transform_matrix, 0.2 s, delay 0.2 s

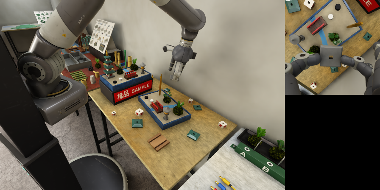R 530 -350 212, -6 15 -99, 94 33 0, 41, tips 0 -36 159, 30 100 175, 0 28 160, -30 95 176. Base. Camera -175 -585 581, 70 44 -56, 54 -84 0
matrix: -0.324 0.944 -0.056 0.530 0.932 0.329 0.154 -0.350 0.164 -0.002 -0.986 0.212; gripper: 0.041; thumb: 0.000 -0.036 0.159; index: 0.030 0.100 0.175; middle: 0.000 0.028 0.160; ring: -0.030 0.095 0.176
base: 0.000 0.000 0.000

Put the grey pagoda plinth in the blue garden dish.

matrix: -0.791 0.596 -0.140 0.528 0.588 0.803 0.098 -0.333 0.170 -0.005 -0.985 0.219; gripper: 0.026; thumb: 0.000 -0.031 0.156; middle: 0.000 0.020 0.157; ring: -0.030 0.094 0.176
